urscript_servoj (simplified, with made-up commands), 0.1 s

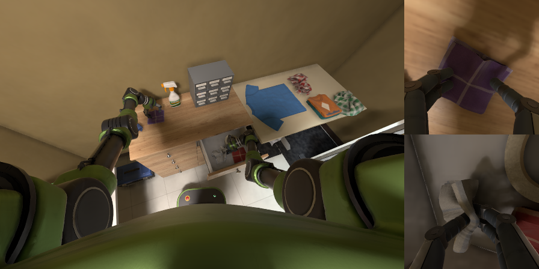R joints 19 14 47 51 -103 48, 428 -202 40, -10 40 -91, 22 -88 -41, 0, tips 0 -5 146, 12 7 149, -12 5 148. L joints 13 49 24 43 -68 90, 721 301 190, 0 -1 -100, 47 -88 0, 60, tips 0 39 146, 12 -38 146, -12 -38 146. Torso joints 728. Base. Camera 98 -5 1015, 45 -4 -89, -8 -100 0
right: servoj([0.3335, 0.2394, 0.8204, 0.8827, -1.7892, 0.8444])
right: rq_move(255)
right: set_thumb([0.000, -0.005, 0.146])
right: set_index([0.012, 0.007, 0.149])
right: set_middle([-0.012, 0.005, 0.148])
left: servoj([0.2338, 0.8479, 0.4250, 0.7431, -1.1820, 1.5660])
left: rq_move(134)
left: set_thumb([0.000, 0.039, 0.146])
left: set_index([0.012, -0.038, 0.146])
left: set_middle([-0.012, -0.038, 0.146])
set_torso([0.728])
set_base([0.000, 0.000, 0.0000])

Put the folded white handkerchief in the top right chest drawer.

right: servoj([0.3441, 0.2768, 0.7318, 0.8656, -1.7606, 0.7981])
right: set_thumb([0.000, 0.018, 0.132])
right: set_index([0.012, -0.015, 0.138])
right: set_middle([-0.012, -0.017, 0.137])
left: servoj([0.2345, 0.8887, 0.3330, 0.7576, -1.1459, 1.5265])
left: set_thumb([0.000, 0.039, 0.145])
set_base([0.000, 0.000, -0.0001])
